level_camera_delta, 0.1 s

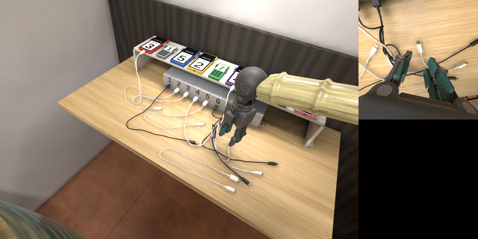R 216 555 449, 0 100 1, 54 0 -84, 40. Camera 1427, 4 73 68, 100 -6 0

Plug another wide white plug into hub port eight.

R500500500500500500540
